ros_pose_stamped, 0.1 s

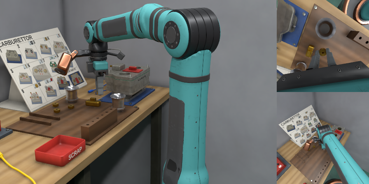R 584 -26 82, 0 0 -100, -96 28 0, 22. Camera -736 672 539, 80 -53 -30, -55 -83 0
pose: {position: {x: 0.5837, y: -0.0265, z: 0.0817}, orientation: {x: 0.601, y: -0.799, z: 0.001, w: 0.002}}
gripper: {position: 0.0220}

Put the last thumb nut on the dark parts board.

pose: {position: {x: 0.5813, y: -0.0220, z: 0.0325}, orientation: {x: 0.576, y: -0.817, z: 0.001, w: 0.003}}
gripper: {position: 0.0000}
